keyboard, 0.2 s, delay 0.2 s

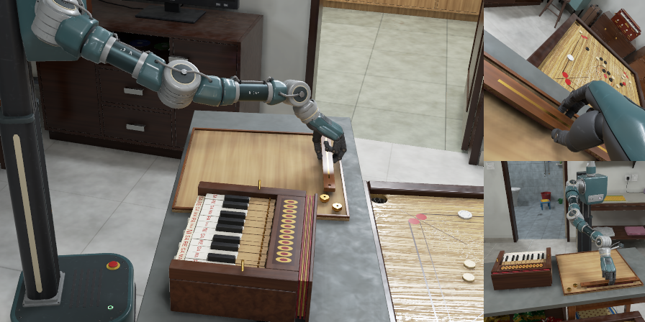R 265 923 1694, 0 100 1, 100 0 -5, 25, tips 16 29 125, 22 70 127, 3 69 128, -10 41 66, -21 39 60. Base. Camera 960, 1 49 87, 100 -2 0

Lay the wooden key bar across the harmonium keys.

> r9 x15
